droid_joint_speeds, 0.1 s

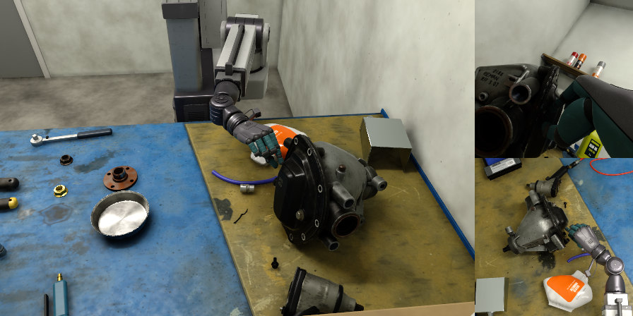R joints 103 90 23 89 -44 -86, 62 -676 1062, 44 -66 -61, 26 -55 79, 6, tips 15 30 122, 16 66 123, 6 36 87, -8 31 78, -18 32 70. Torso joints 598. Camera -97 -1334 1703, 6 73 -69, 100 -8 0

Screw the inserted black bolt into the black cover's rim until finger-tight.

[-0.04, -0.22, -0.014, 0.92, -0.03, -1.06, 0.93, 0.000, 0.000, 0.000, 0.000, 0.000, 0.000, 0.000, 0.000, 0.000, 0.000, 0.000, 0.000, 0.000, 0.000, 0.000, 0.000]
